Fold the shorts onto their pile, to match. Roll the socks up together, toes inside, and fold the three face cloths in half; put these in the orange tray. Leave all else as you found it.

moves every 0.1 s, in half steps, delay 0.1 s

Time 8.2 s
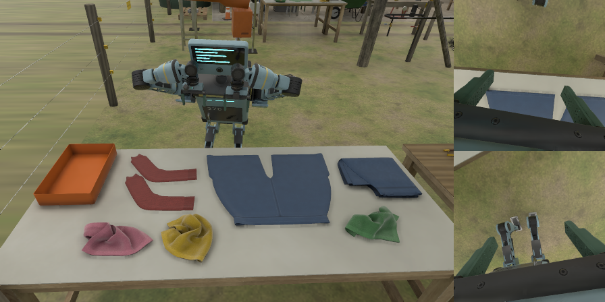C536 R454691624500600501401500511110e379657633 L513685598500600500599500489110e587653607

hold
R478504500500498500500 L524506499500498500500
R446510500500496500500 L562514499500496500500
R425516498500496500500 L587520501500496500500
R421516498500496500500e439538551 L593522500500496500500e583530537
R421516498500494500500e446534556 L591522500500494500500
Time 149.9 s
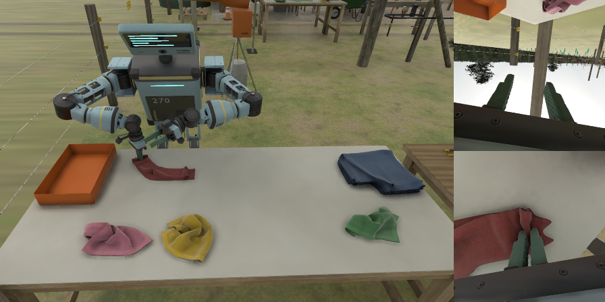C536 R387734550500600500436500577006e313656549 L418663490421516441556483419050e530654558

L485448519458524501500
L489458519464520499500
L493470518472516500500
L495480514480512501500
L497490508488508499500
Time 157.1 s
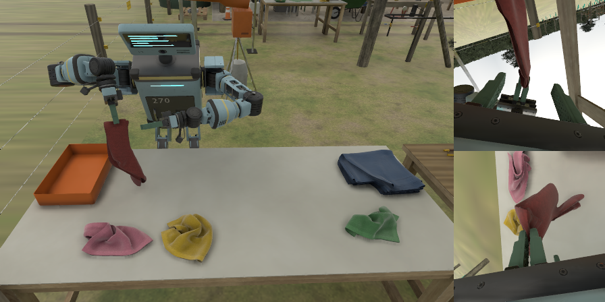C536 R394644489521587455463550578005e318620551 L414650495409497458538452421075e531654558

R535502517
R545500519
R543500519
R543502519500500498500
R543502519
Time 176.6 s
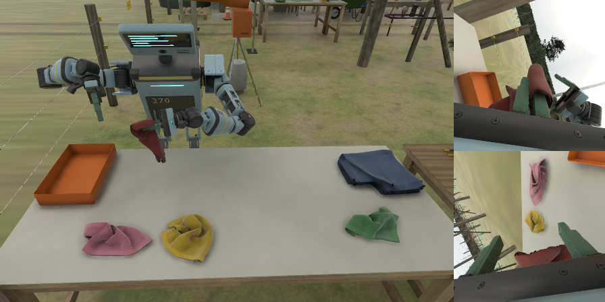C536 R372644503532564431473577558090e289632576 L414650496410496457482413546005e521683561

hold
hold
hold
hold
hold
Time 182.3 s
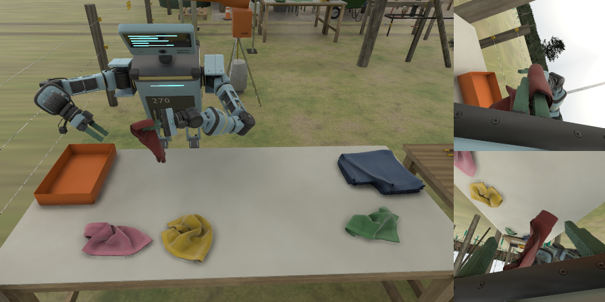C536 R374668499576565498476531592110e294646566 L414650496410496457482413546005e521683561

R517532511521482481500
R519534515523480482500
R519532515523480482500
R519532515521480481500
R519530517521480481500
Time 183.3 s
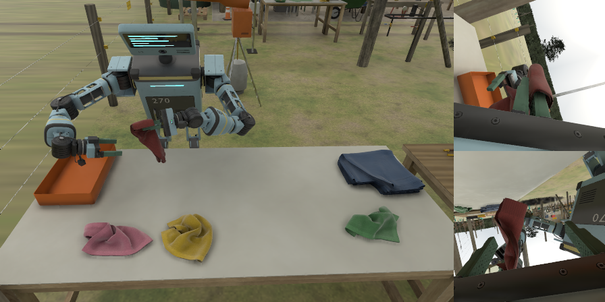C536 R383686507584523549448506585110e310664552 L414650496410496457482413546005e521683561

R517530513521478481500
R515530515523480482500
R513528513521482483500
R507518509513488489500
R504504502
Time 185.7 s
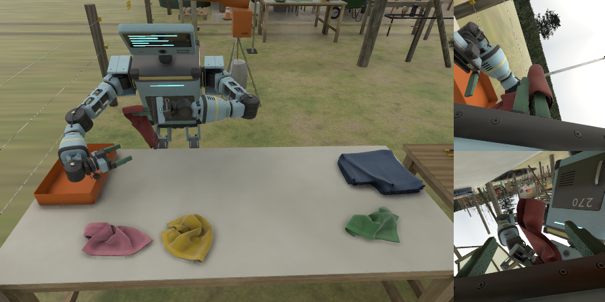C536 R387693510576500565435500576110e324673546 L399646521402497479493413549005e526655556

L504508524500504500500e506454504
L507508521e510464507
L505506516500504500500e504474504
L503506508e500482502
L502502504e502490502
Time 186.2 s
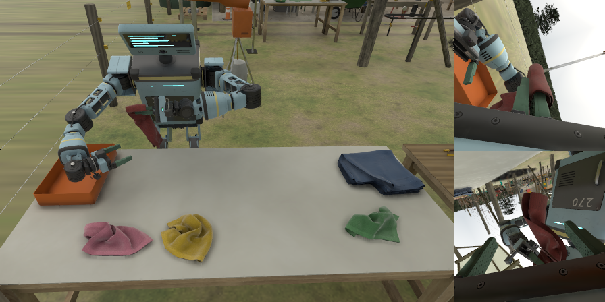C536 R387693510576500565435500576110e324674546 L400649527401497483494414550005e529642557

Le498498500
hold
hold
hold
hold
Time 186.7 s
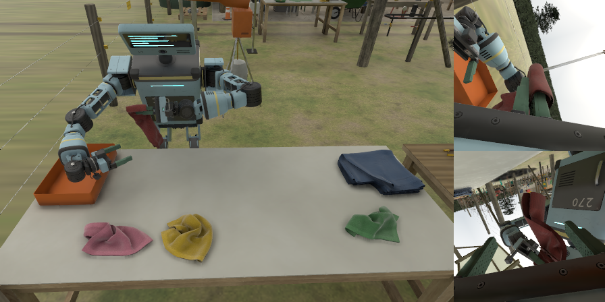C536 R387693510576500565435500576110e324674546 L400649527401497483494414550005e529642557

hold
hold
hold
hold
hold
hold
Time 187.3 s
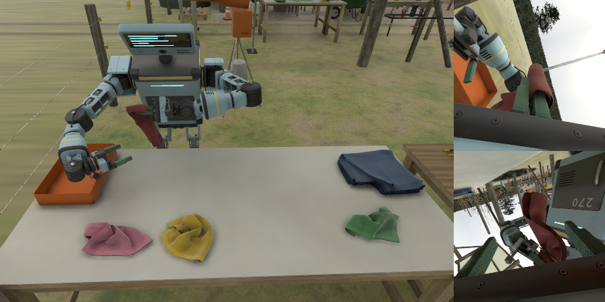C536 R387693510576500565435500576110e324674546 L400649527401497483494414550005e529642557

hold
hold
hold
R500500502511500511500
R502502502525500522500
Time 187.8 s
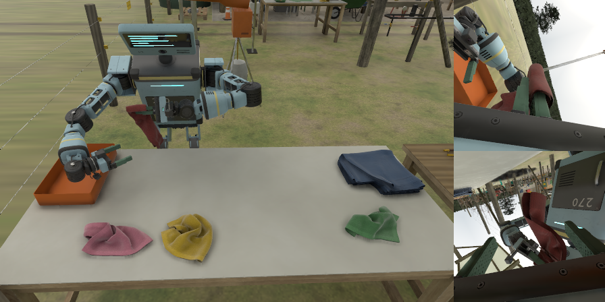C536 R387693511576500565435496576110e324673546 L400649527401497483494414550005e529642557

R502502502528500524500
R502500502528500524500
R502500502528500524500
R502502502528500524500
R502502502528500524500
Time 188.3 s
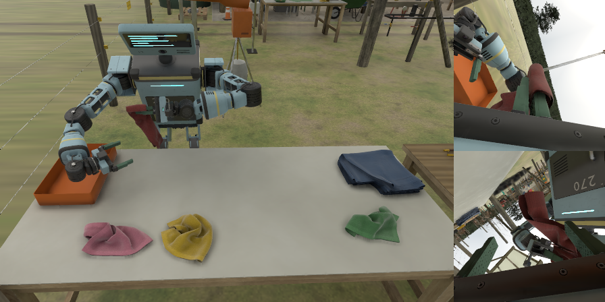C536 R388693511576500565440460569110e324672546 L400649527401497483494414550005e529642557

R502500500528500524500e498486498
R502500502528500524500
R502500502528500524500
R502500502526500524500
R504502502526500524500
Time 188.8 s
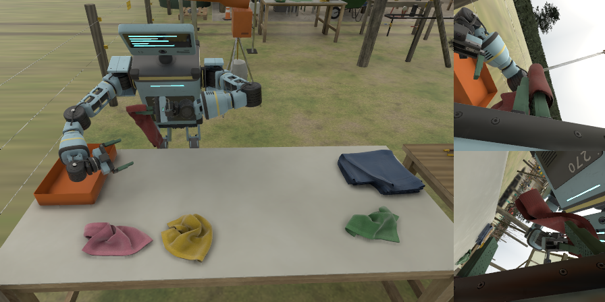C536 R388693512576500565453431555110e323670546 L400649527401497483494414550005e529642557

R502502502528500524500
R502500502528500524500
R502500502528500524500
R502500502526500524500
R502502502526500524500
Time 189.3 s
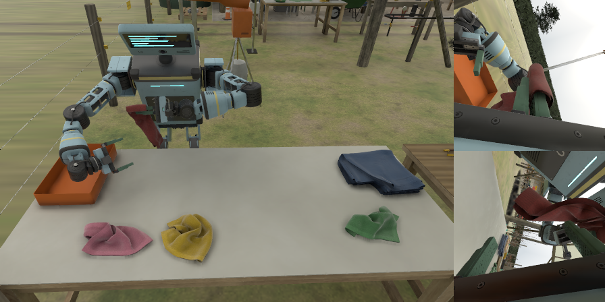C536 R389693512576500566471410533110e323668545 L400649527401497483494414550005e529642557

R502502502528500524500
R502502502528500524500
R502500502528500524500
R502500502528500524500
R504502502526500524500e500486498
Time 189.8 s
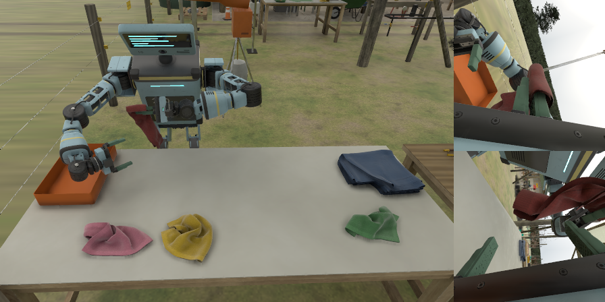C536 R389694513575500566494400507110e323667545 L400649527401497483494414550005e529642557

R506502504526500526500
R509500509526498526500
R509500509526498526500
R509500509526498526500
R509500509526498526500
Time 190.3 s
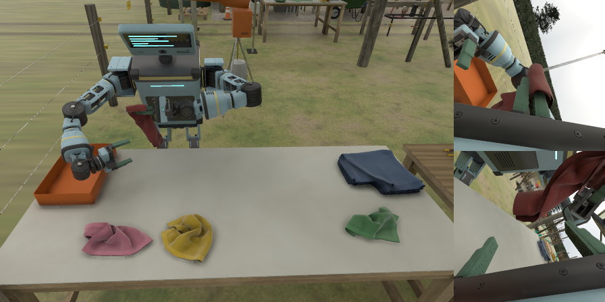C536 R391694515575501567516403484110e323664544 L400649527401497483494414550005e529642557

R509500509526496526500
R511500509526496526500
R511500509526498526500
R509500509524498526500
R507500509524498526500
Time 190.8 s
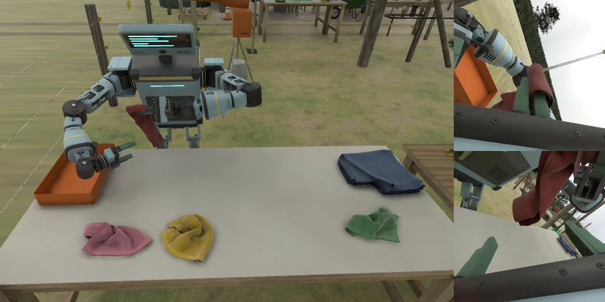C536 R394694517572503569542419460110e324661543 L400649527401497483494414550005e529642557

R509500509526498526500e508486495
R509500509526498526500e511484493
R511498509526498526500
R511500509526498526500
R509498509526496526500
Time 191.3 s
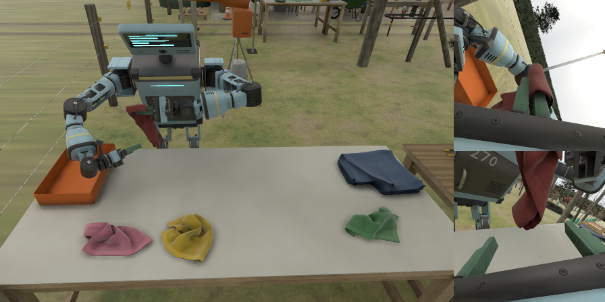C536 R397694520570503572560444443110e326658542 L400649527401497483494414550005e529642557

R509500509526496526500
R509500509526498526500
R509500509526498526500
R509498509526498526500
R509498509526498526500
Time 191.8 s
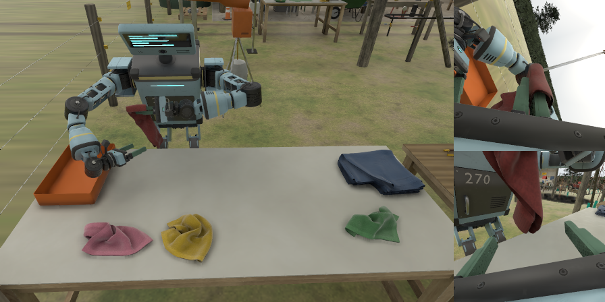C536 R399694522567502574572474435110e328656541 L400649527401497483494414550005e529642557

R510498507526498526500
R510500507524498524500
R506500504515498513500
R502500502
hold
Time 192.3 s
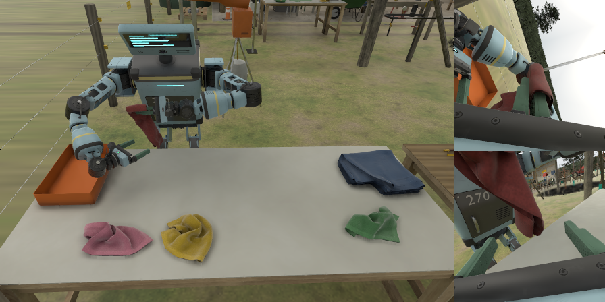C536 R402693524566500575575500434110e330655540 L400649527401497483494414550005e529642557

hold
R517500521500498500500
R533498542500496500495
R539496549498496500500
R537498549498496500500
R537500549500496500500
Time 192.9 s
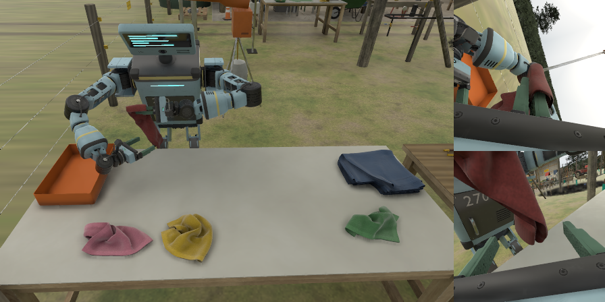C536 R407693531564500577577500436105e329654540 L400649527401497483494414550005e529642557

R537498549500494500495
R537498547
R535498545500496500500
R520500528
hold
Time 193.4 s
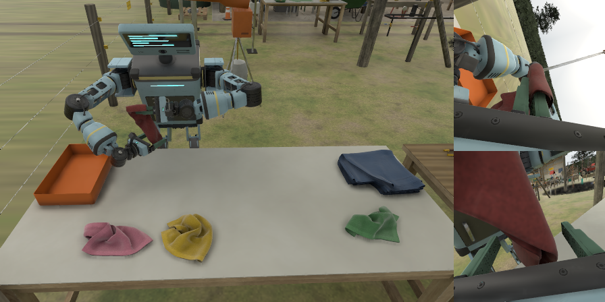C536 R417693544561500579579500439100e330653540 L400649527401497483494414550005e529642557

hold
R500500500500500500488
R500500500
hold
hold
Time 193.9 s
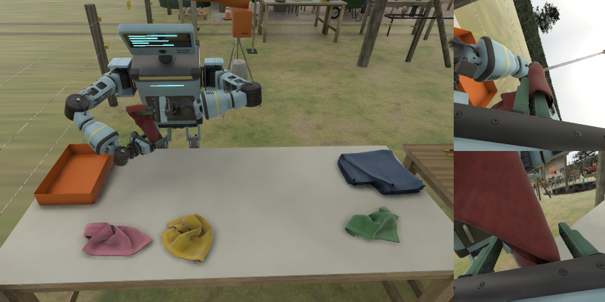C536 R418693545561500580580500439088e330653540 L400649527401497483494414550005e529642557

R500500500500500500488
hold
R500500500500500500488
hold
R500500500500500500488
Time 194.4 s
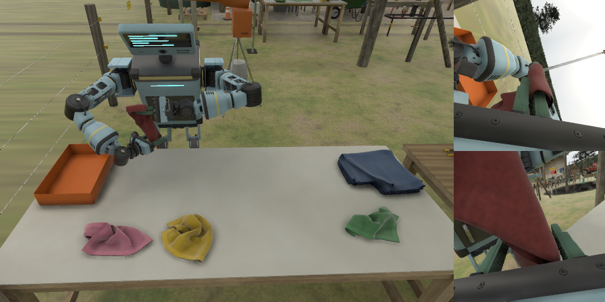C536 R418693545560500580580500440064e330653540 L400649527401497483494414550005e529642557

hold
R500500500500500500488
hold
R500500500500500500488
hold
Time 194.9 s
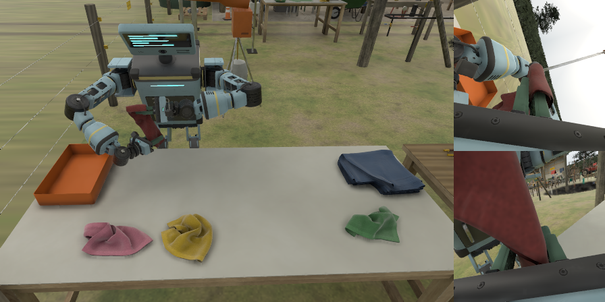C536 R418693545560500580580500440033e330653540 L400649527401497483494414550005e529642557

R500500500500500500489
hold
R500500500500500500484
hold
hold
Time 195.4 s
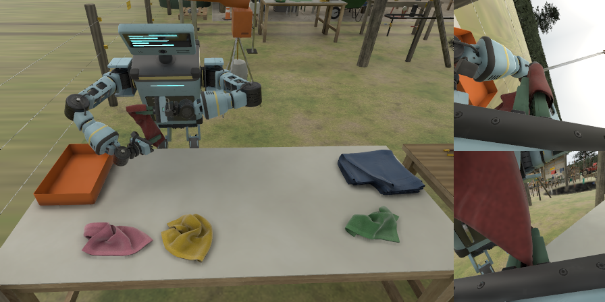C536 R418693545560500580580500440005e330653540 L400649527401497483494414550005e529642557

hold
hold
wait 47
R498500498498510504500
R496500494497520508500
R493500491495524508500e459478517
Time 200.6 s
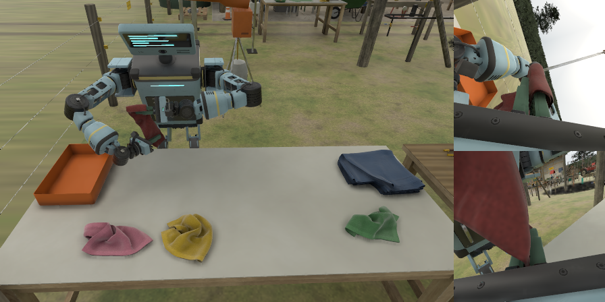C536 R418693545563501578578500437004e329652540 L400649527401497483494414550005e529642557

R493500491495526508500e461476517
R495500492495526508500e456482521
R495502492495524508500e456488523
R493500491495524508500e462488521
R493500491496524506500e460486525
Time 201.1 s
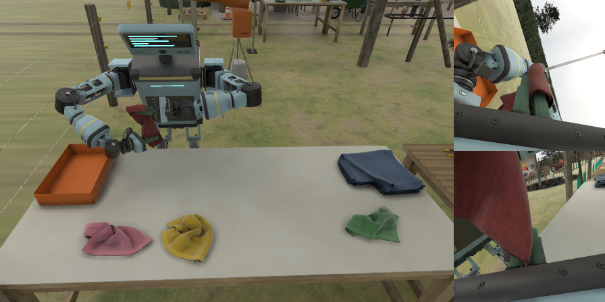C536 R416693543579509561561503421004e317648546 L400649527401497483494413550005e529642557

R493502491496524506500
R493502491495524508500
R493500491495526508500
R493500489495526508500
R493500489495524508500
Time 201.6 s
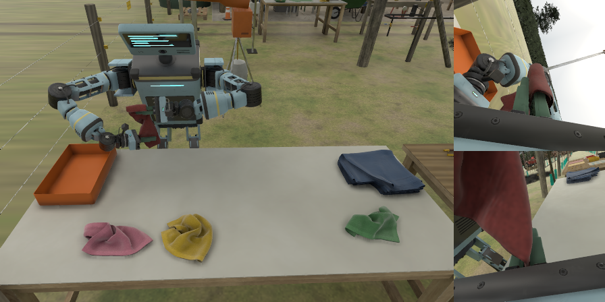C536 R414693540591518538539502408004e306644554 L400649527401497483494414550005e529642557

R493500489495524508500
R491500489495524508500
R491500491496524506500
R494502496498516504500
hold
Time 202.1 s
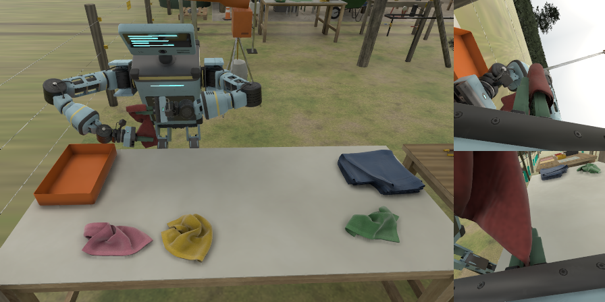C536 R412693538595525519519500402004e299643560 L400649527401497483494414550005e529642557

hold
hold
hold
hold
hold
R500496500 L500500500518500503500
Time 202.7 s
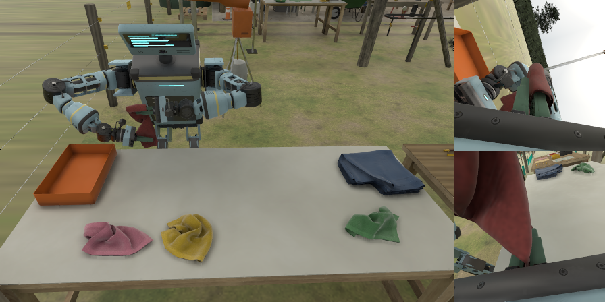C536 R412694537595526516517500401004e299643560 L400649527401497483494414550005e529642557

R500494500 L500500500538500507500
R498494500500500498500 L500500502545502509500e502508500
R498494500 L500502502545502509500
R498494500 L500502500546502507500
R500492500 L500500500546502507500
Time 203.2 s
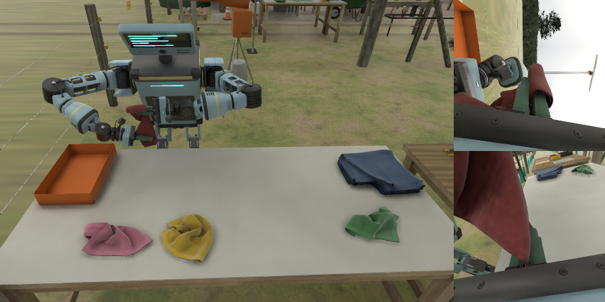C536 R411692537595525517517500401004e298642561 L400649527401497483501401513005e529644557

R500494500500500498500 L500498498545500509500
R498494500 L500500500545500509500e500506500
R498494500 L500500500546502507500
R498492500 L500500500546502507500e504546502
R500494500 L500502500544502507500
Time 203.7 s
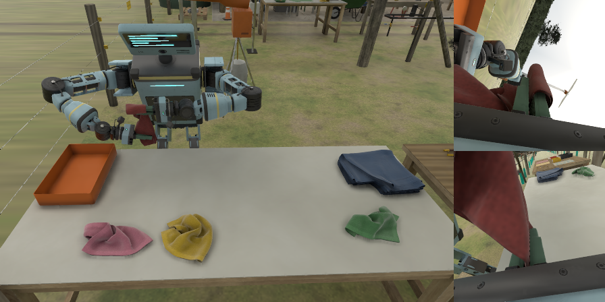C536 R411690537596524517517500402004e298642561 L400649527401497483508404474005e529647557

R500494500500500498500 L500500500543502509500
R498494500 L500498500545502509500
R498494500 L500500500546502507500
R500492500 L500500502546502507500
R500492500500502498500 L500500502546500507500
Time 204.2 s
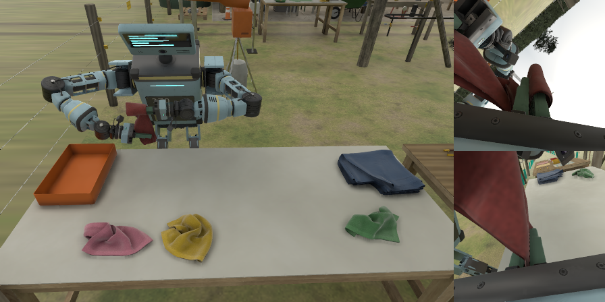C536 R411688537596523517518500402004e297641562 L400649527401497484513424436005e529655557

R498494500 L500498500544500507500
R498494500500500498500 L500498500543502509500
R498494500 L500502500545502509500
R500494498 L500500500546502507500
R500494500 L500498500546502507500
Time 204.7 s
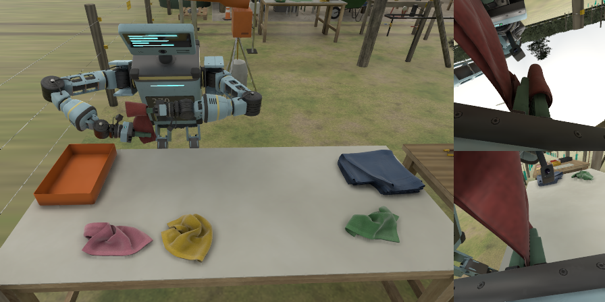C536 R410687537596522517517500401004e297641563 L400649527401496483517459411005e529653557

R498494500500500498500 L500500500545502509500
R498494500 L500500500545500509500
R498494500 L500500500542500507500
L500498500526502504500
hold
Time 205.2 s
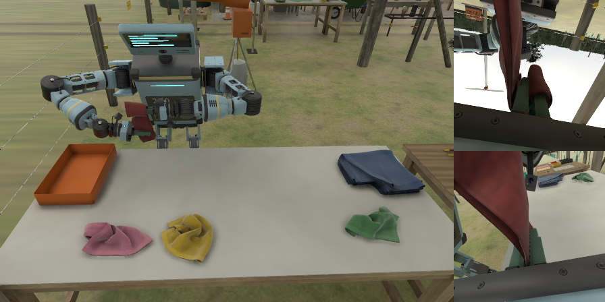C536 R410685537596521517518500402004e296640563 L400649527402496483517498401005e529653557

hold
hold
hold
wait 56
R500496500 L500500500520500503500
R500494500500502498500 L500500500540500507500
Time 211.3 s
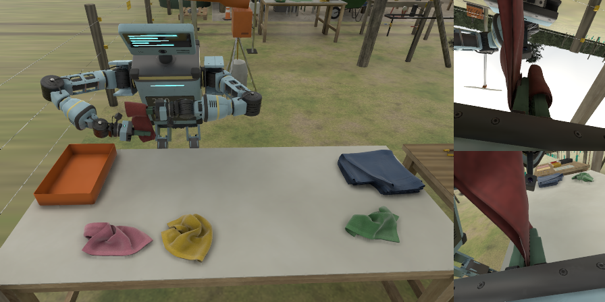C536 R410684537596521517517500402004e296640563 L400649527401496483517505402005e529653557

R500492500 L500500502546502507500
R498494500 L500500502546502507500
R498494500 L502498500545502509500
R500494500 L502498500545502509500
R500492500500500498500 L500500500546502507500
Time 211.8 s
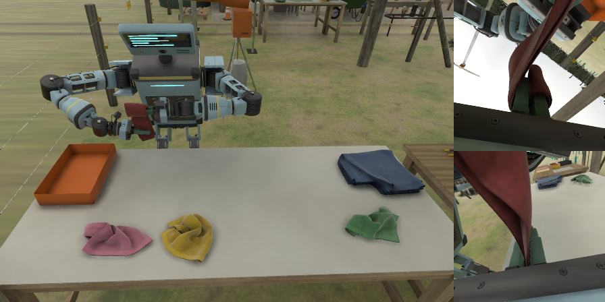C536 R410683537597520516517500401004e296640564 L400649527401496483513547413005e529654557

R500492502 L500500500546502507500
R498494502 L500498500544502507500
R498494500 L500498500543502509500
R500494500 L500498500545500509500
R500494500 L500500500546500507500
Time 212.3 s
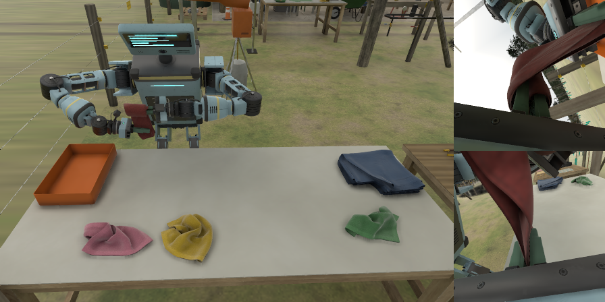C536 R410681537597520517517500401004e295639565 L400649527401496483508577437005e529653557

R498494500500500498500 L500498500546502507500
R498494500 L500498500545502509500
R500494500 L500498500545502509500
R500494502 L500498500546502507500
R498494502 L500498500546502507500
